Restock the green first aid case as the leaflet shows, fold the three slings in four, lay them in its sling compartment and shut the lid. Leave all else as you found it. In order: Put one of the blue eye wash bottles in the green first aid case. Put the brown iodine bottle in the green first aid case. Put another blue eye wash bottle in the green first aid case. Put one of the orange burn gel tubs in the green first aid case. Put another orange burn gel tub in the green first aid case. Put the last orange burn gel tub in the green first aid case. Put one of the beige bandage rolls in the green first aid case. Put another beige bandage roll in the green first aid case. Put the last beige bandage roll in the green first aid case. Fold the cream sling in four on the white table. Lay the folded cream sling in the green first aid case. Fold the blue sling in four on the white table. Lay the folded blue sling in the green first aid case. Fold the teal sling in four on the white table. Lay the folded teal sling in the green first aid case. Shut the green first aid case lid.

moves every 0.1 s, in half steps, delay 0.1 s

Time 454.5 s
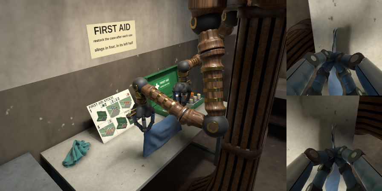C523 R559658567495600495505495400000t500492680i510501681m502511679r489500680e624587655 L494658496504600506400504495001t500510680i511500681m503489679r490501679e572616432

hold
hold
hold
hold
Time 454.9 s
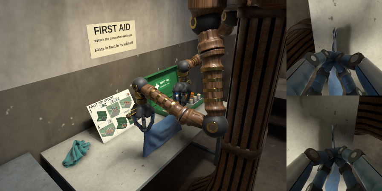C523 R559658567495600495505495400000t500492680i510501681m502511679r489500680e624587655 L494658496504600506400504495001t500510680i511500681m503489679r490501679e572616432

hold
hold
hold
hold
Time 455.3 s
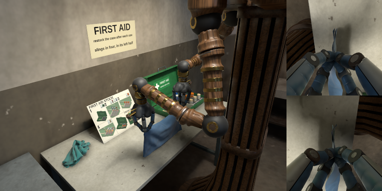C523 R559658567495600495505495400000t500492680i510501681m502511679r489500680e624587655 L494658496504600506400504495001t500510680i511500681m503489679r490501679e572616432

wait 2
R501504501 L501502499
R501508501 L500508500499502499500
R500518503499502499500e507506496 L499518501
R500526506e510506496 L496524501499500499500
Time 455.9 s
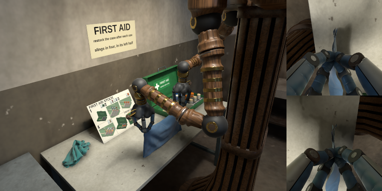C523 R559659567495600495505495400000t500492680i510501681m502511679r489500680e624587655 L493660496505600505400505496001t500510680i511500681m503489679r490501679e571616432

R497530508499500499500e507502499 L491528506497500497500
R491532511e504500499 L487532510
R487532515497500497500e503500500 L484532513499500499500
R484530518 L483528517499500499500
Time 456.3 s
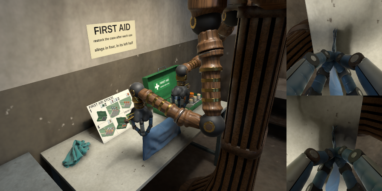C523 R558667570497600494504494400000t500492680i511501681m502511679r489500680e625588654 L491667497507600504400507496001t500510680i511500681m503489679r490501679e569617435

R483526520499500499500 L481524521499500499500
R480524520496500499500 L480524520496500499500
R480522520496500499500 L480524520496500499500
R479522521499500499500 L480522522
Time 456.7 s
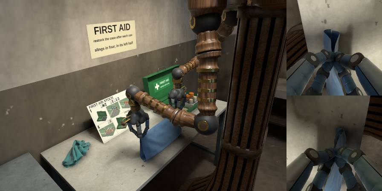C523 R553673574499600491504491400000t500492680i511501681m502511679r489500680e625588654 L486673502510600502401510496001t500510680i511500681m503489679r490501679e566619442

R479522521497500497500 L479520521497500500500
R479522521 L479522521497500497500
R479522524497500497500 L479522521497500497500
R477522522 L479522521496500499500
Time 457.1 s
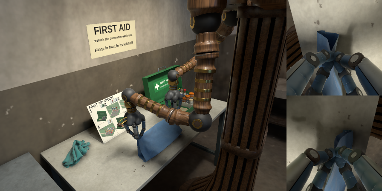C523 R548678578501599489504489401000t500492680i511501681m502511679r489500680e623588654 L481677506512599500401512496001t500510680i511500681m503489679r490501679e562622452

R479522521497500497500 L477520522
R479522521 L477520522497500500500
R479522521497500500500 L479522521496500499500
R479522521496500499500 L481522521
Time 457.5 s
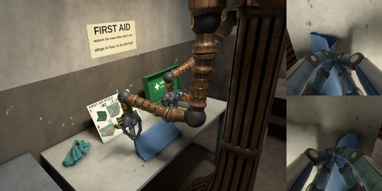C523 R542684584504599487504487401000t500492680i511501681m502511679r489500680e620587654 L475683511514599498401514495001t500510680i511500681m503489679r490501679e559624465

R479522521497500497500 L480522522497500500500t500473482
R479522521499500499500 L479522521497500497500
R479522521499500499500 L479522521
R479522521499502499500 L479520521497500500500
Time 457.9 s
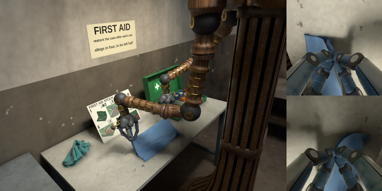C523 R537689589506599485504485401000t500492680i511501681m502511679r489500680e617588653 L470689516517598496402517495001t500510680i511500681m503489679r490501679e557624480

R479522521499502499500 L479522521
R479522521499500499500 L479522521497500500500
R479524521499500499500 L479522521496502499500
R479524521499500499500 L479522521
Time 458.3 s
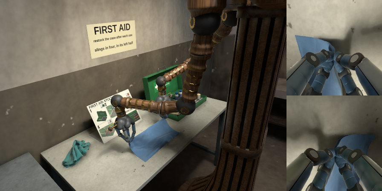C523 R532694594508598483503483401000t500492680i511501681m502511679r489500680e613589651 L465694521518598494402518495001t500510680i511500681m503489679r490501679e553622494

R479522521499500499500 L477522520497500500500
R480522520499500499500 L480522520
R480522520499500499500 L479522521497500500500
R479522521499500499500 L480522520497500500500
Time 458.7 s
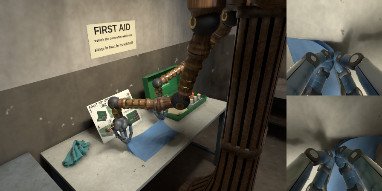C523 R527700598510598482503481402000t500492680i511501681m502511679r489500680e609589649 L460700526520598492402520495001t500510680i511500681m503489679r490501679e548619504

R477522520497500500500 L479522521497500500500
R479524521 L479522521
R480524520500500500500 L480522520
R480522520 L481522518500500500500
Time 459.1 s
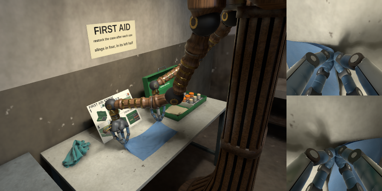C523 R521706603511597480503480402000t500492680i511501681m502511679r489500680e604590646 L455705530521597491402521495001t500510680i511500681m503489679r490501679e540615512

R483520517500500500500 L483520517e462476532
R486518514499502499500 L484516515499500501500e466478528
R490512510 L490512510499500501500
R494506506 L496506504
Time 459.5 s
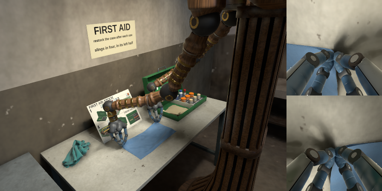C523 R518710607512597479502479402000t500492680i511501681m502511679r489500680e599591642 L451709534522597490403522494001t500510680i512500681m503489679r490501679e533610518

L500500503
hold
hold
hold
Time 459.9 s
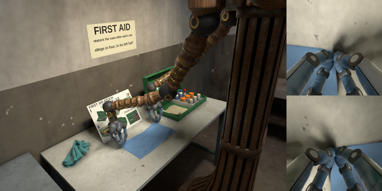C523 R517711607512597479502479402000t500492679i511501681m502511679r489500680e598591642 L450710535522597490402521494001t500510680i512500681m503489679r490501679e532610518

hold
hold
R500498497 L500498497
hold
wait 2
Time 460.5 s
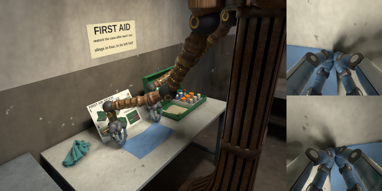C523 R517711607512597479502479402000t500492679i511501681m502511679r489500680e597591642 L450710535521597490402521494001t500510680i512500681m503489679r490501679e532610518

R501500499t500520486i468499477m498471479r529500478 Lt500479485i469500477m497529479r529499479
Rt500496498i496499493m498496492r501500495 Lt500502495i496500492m497499496r499499496
R501498499t500472500i525499498m498525499r478500500 Lt500531499i529500498m497467502r467499502
Rt500462501i533500500m498534501r469501501 Lt500537500i539500500m497461500r461499500
Rt500465502i529501500m499534502r470501500 Li537500502m499464501r467499500
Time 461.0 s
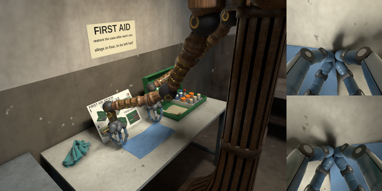C523 R517711607512597479502479402024t500477679i519499678m501520676r481500678e597591642 L450710535521597490402521494030t500526679i522500677m501476679r476500679e532610518

Rt500484499i521500500m500521501r478500500 Lt500518500i522500501m500480499r479500499
Rt500496499m500508501 Lr491500500
Rm500503501r494500501
hold
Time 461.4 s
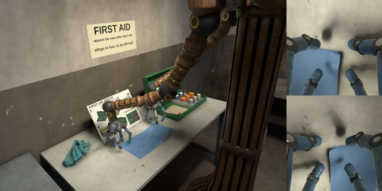C523 R517711607512597479502479402075t500452679i546500678m500547679r454500678e597591642 L450710535521597490402521494084t500551679i551500679m500448679r449500679e532610518

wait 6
R501496499 L501496499
R501492499 L501494499
R501490499 L501490499
R501488499 L503486497
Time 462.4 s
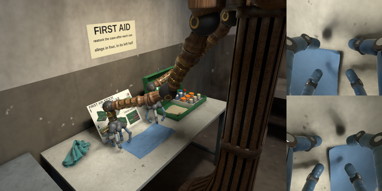C523 R516710607512597479502479402076t500452679i547500679m500548679r453500679e598591642 L450710535521597490402521494085t500552679i552500679m500448679r448500679e532610518

R503482500 L504482499
R503476500 L503478500
R501470499 L501470499
R501462499 L503464497
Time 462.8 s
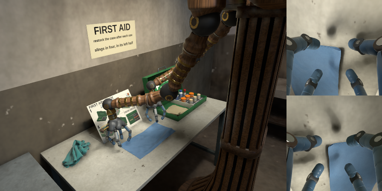C523 R517707607512597479502479402076t500452679i547500679m500548679r453500679e599590644 L450706535521597490402521494085t500552679i552500679m500448679r448500679e533610518

R501458499 L503458497
R501466499 L501466499
R503484497 L501484499
R501496499 L501496499
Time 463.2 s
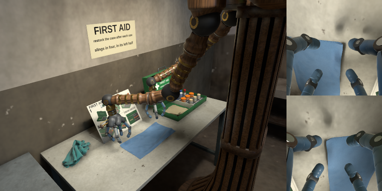C523 R517699607511597480502479402076t500452679i547500679m500548679r453500679e601588647 L450698534521597490402521494085t500552679i552500679m500448679r448500679e536611518

hold
hold
R499494496501496501500 L504496496499498501500
R494490494504492501500 L509492492500496503500
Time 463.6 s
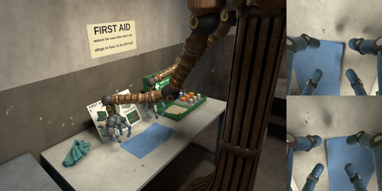C523 R516699607512597479502479402076t500452679i547500679m500548679r453500679e601587647 L450698534521597490402521494085t500552679i552500679m500448679r448500679e535611518

R489486497506488503500 L513486485501490507500
R484482498507486504500 L519482479501486513500e540520480
R479480498508482506500e469478505 L523480475500484514500
R476480496508478506500 L527480473500480514500
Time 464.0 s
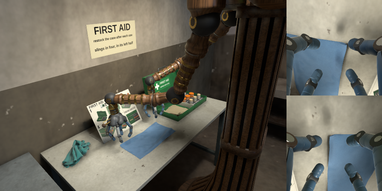C523 R514696607511598484511483402076t500452679i547500679m500548679r453500679e598585648 L452695532516598491402515487085t500552679i552500679m500448679r448500679e542615514

R475480494508476506500 L531482475501478513500
R475484491508476506500 L535488479503476509500
R475488489507476507500 L538494482501476504500
R476492484503476506500 L543498483501474501500
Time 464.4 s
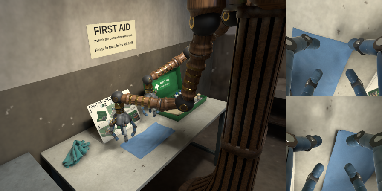C523 R507692606508599493531491405076t500452679i547500679m500548679r453500679e591581648 L459691527507600494405504469085t500552679i552500679m500448679r448500679e553621501

R476496481501476504500 L543500483501474501500
R476496481501474504500 L543498483501474501500
R478496480501474504500 L543498483503474500500
R478496480501476504500 L544498485504474501500
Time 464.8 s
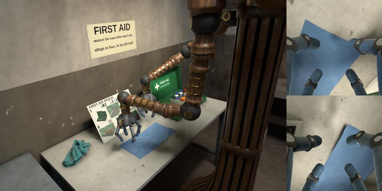C523 R501691602506600496550493413076t500452679i547500679m500548679r453500679e584579646 L468691524505600495413502451085t500552679i552500679m500447679r448500679e557624482

R476496479501476504500 L544500485504474501500
R478496480501474504500 L544500485503476500500e495492424
R478498480501474504500 L544498485503474500500
R476498481501476504500 L544498488503474500500
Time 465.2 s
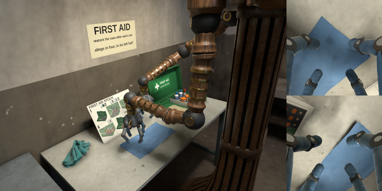C523 R496691598505600498566495425076t500452679i547500679m500548679r453500679e578577643 L477691521503600498424501435085t500552679i552500679m500447679r448500679e556623459

R477496483501476504500e469486486 L544498488501474501500
R477496483501474504500 L545498486501474501500
R479496481501474504500 L544500488503474500500
R482498479501476504500 L544500493501476501500
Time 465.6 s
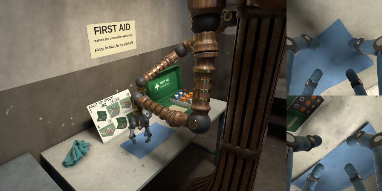C523 R490691594502600499580498439076t500452679i547500679m500548679r453500679e572574639 L486690518501600499439500421085t500552679i552500679m500447679r448500679e559620446

R483500477501476504500 L547502502501476501500
R485502476500474503500 L547504510500474500500
R489504474500474503500 L547504519499474499500
R490504473500474503500 L548506526500476497500
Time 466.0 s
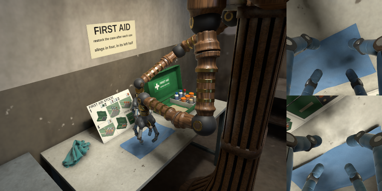C523 R486691588500600500590500456076t500452679i547500679m500548679r453500679e567573635 L496691519500600500456500410085t500552679i552500679m500447679r448500679e563619440

R492504472500474500500 L549506527501476499500
R492504472500476500500 L549506524500474500500
R492504472500476500500 L549506524499474499500
R492506472500474500500 L549506527499476499500
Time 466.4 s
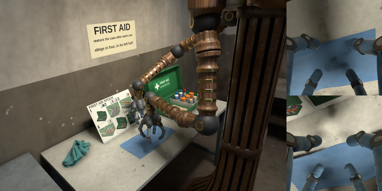C523 R483693582500600500597500475076t500452679i547500679m500548679r453500679e563573630 L506693525500600500475500403085t500552679i552500679m500447679r448500679e566619440

R492506472499474501500e479494476 L549506527500476500500
R492504472499476501500 L548506526500476500500
R493504476501478501500 L544506524499478499500
R496504476500480500500 L537504520499480499500
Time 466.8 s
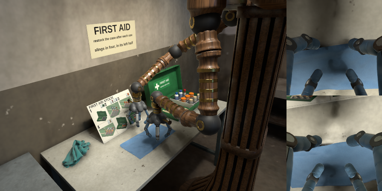C523 R481694575500600500600500494076t500452679i547500679m500548679r453500679e558572625 L516695531501600499494499400085t500552679i552500679m500447679r448500679e568619441

R497502486499486501500 L528502514501486499500
R499500493499492501500 L517502509501492499500
L508500503
R504498499
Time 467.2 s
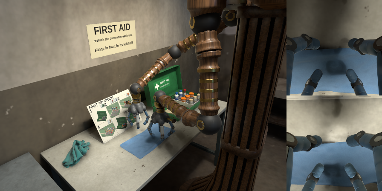C523 R480695572500600500600500504076t500452679i547500679m500548679r453500679e556572621 L521695534501600499503499400085t500552679i552500679m500447679r448500679e569619443

hold
R503498500
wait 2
L503500503
R504498501
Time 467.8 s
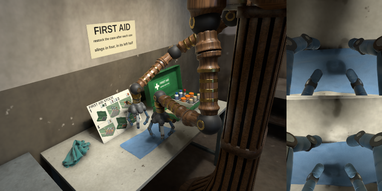C523 R480695572500600500600500504076t500452679i547500679m500548679r453500679e556572621 L521695534502600499503499400085t500552679i552500679m500447679r448500679e569619443

hold
hold
hold
R503504500 L501504501
R501512501 L500510503
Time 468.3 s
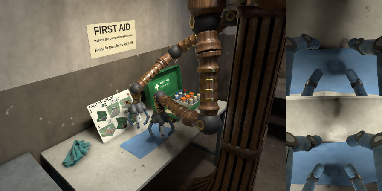C523 R480695573500600500600500504076t500452679i547500679m500548679r453500679e556572622 L521695534502600499503499400085t500552679i552500679m500447679r448500679e569620443

R500522503 L496522507501500501500
R499534504 L493534510
R499544501 L491542511
R500548503501500501500 L493544510500500503500
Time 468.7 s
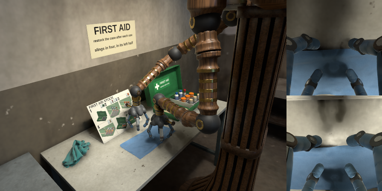C523 R479702573501600500600499504076t500452679i547500679m500548679r453500679e556575618 L519702536501600500503500400085t500552679i552500679m500447679r448500679e569620445

R500544503 L496542507e490504510
R503538500 L500538503501500501500
R503526500 L501528499
R503514500 L501516499501500501500
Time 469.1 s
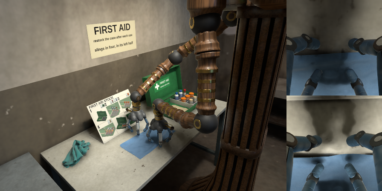C523 R479711573501600500600499504076t500452679i547500679m500548679r453500679e556580610 L518711537501600500503500400085t500552679i552500679m500447679r448500679e567621448

R503506500
L504500501
hold
hold
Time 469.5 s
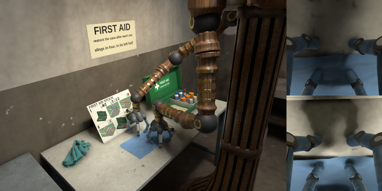C523 R479713573500600500600500504076t500452679i547500679m500548679r453500679e556581608 L518713537500600500503500400085t500552679i552500679m500447679r448500679e567621448

hold
R503500500 L501500499
R503502500 L501502499
R503502500 L503502500
R503502500 L504502501
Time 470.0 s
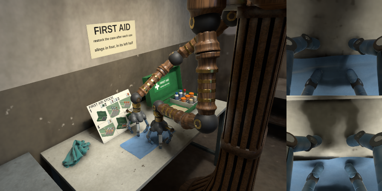C523 R479714573500600500600500504076t500452679i547500679m500548679r453500679e556582608 L518713537500600500503500400085t500552679i552500679m500447679r448500679e567621447

R503502500
R503502500 L501502501
R503502500 L501504501
L501504501
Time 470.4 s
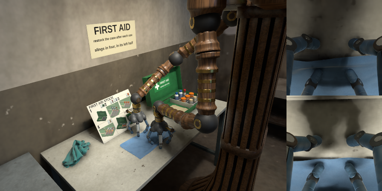C523 R479714573500600500600500504076t500452679i547500679m500548679r453500678e556582607 L518714537500600500503500400085t500552679i552500679m500448679r449500679e567621448

R504504501 L503504500
hold
L501506499r499499500
Lm499500501
hold
Rm500499500 Lr498499501
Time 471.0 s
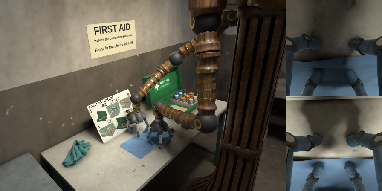C523 R479714573500600500600500504076t500452679i547500679m500547679r453500678e556582607 L518714537500600501503501400084t500552679i552500679m500448679r448500678e567621448

Rt500503500i498500500m500497500r502500501 Lt500497500i497500500m499502501r501500501
R504504499t500505500i496500500m500495500r504500501 L500504500t500494500i495500500m500505500r504500500
R506504497t500505500m500495500 L499504501i495500500r505500500
R507504499t500505500i496500500m500495500r504500500 L499504501t500494500i495500500m500505500r505500500
R508504500t500505500i496500500m500495500r505500500 L500504503t500494500i495500500m499505500r505500500
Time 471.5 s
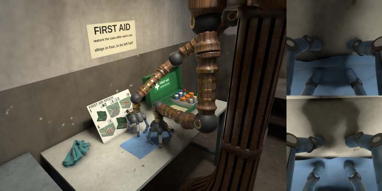C523 R479714573500600499600500504067t500457679i544500679m500544679r456500679e557582607 L518714538500600501503501400076t500547679i548500679m501451679r451500679e567621448

R510504499t500505500i496500500m500495500 L499504504t500494500i495500500m499505500r505500500
R509502497t500505500i496500500m500495500r504500500 Lt500494500i495500500m499505500r505500500
R506502497t500505500i496500500m499495500r504501501 L500504503t500494500i495500500m499504500r505500500
R506504497t500505500i496500500m499495500r504501501 L500504503t500494500i495500500m500504500r505500500
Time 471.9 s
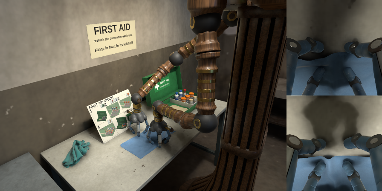C523 R480714572500600500600500503055t500464679i539500679m501539679r461499678e557582607 L517714538500600500503500400065t500541679i542500679m500456678r457500679e567621449

R509504497t500505500i496500500m500495500r504501500 L499504501t500494500i495500500m500504501r505500500
R509504497500500500500t500505500i496500500m500495500r504501500 L499504501t500494500i495500500m500504501r505500500
R507504499t500505500i496500500m500495500r504501500 L500504503501500501500t500494500i495500500m499504501r505500500
R509504497t500505500i496500500m499495500 L500504503t500494500i495500500m499505500r505500500
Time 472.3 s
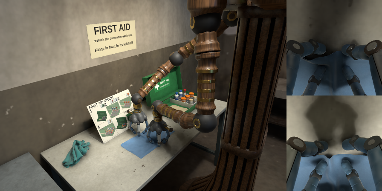C523 R481714572500600499600500504044t500470679i535500679m501533679r466500678e557582608 L516714539500600501503501400053t500533679i536500679m501461679r462500679e567622450

R509504497t500505500i496500500m499495500r504500501 L499506501t500494500i495500500m499505500r505500500
R509504497t500505500i496500500m499495500r504500501 L499504501t500494500i495500500m499505500r505500500
R507506496499500499500t500505500i495500500m499495500r504501501 L499504501t500495500i495500500m499505500r506500500
R507506496t500505500i495500500m499495500r504501500 L500506503501500501500t500495500i495500500m499505500r506500500
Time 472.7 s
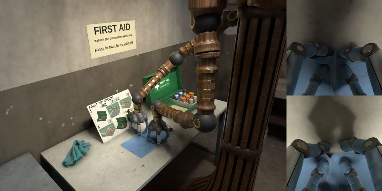C523 R481714571500600499600500504033t500476679i530500679m501528679r471499679e558583608 L515714540499600501503501400040t500526679i530500679m501466679r468500679e567622451

R510506496t500505500i495500500m499494500r505501500 L500506503t500495500i495500500m499505500r506500500
Rt500505500i495500500m499494500r504501500 L499506504t500495500i495500500m500505500r506500500
R509504494500500497500t500505500i495500500m499494500r504500500 L499504504t500495500i495500500m500505500r506500499
R509506494t500505500i495500500m499494500r504500501 L499506504501500501500t500495500i495500500m500505500r507500499
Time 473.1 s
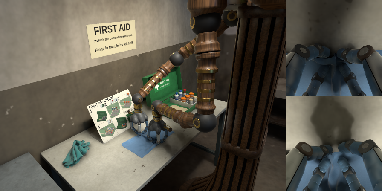C523 R482714571501600499600499504021t500482679i525500679m501523679r476500678e558583608 L515714540499600501503501400029t500521679i525500679m500472679r473500680e567622451

R507506496t500505500i495500500m499494500r504500501 Lt500494500i494500500m500505500r507500499
R510506496t500505500i495500500m499494499r504501500 L500504503t500495500i495500500m500505500r506500500
R510506496499500499500t500505500i495500500m499493499r505501500 L499504504501500501500t500494500i494500500m500505500r506500500
R510506496t500506499i495500500m499493499r506500500 Lt500494499i494500499m500506499r507501499
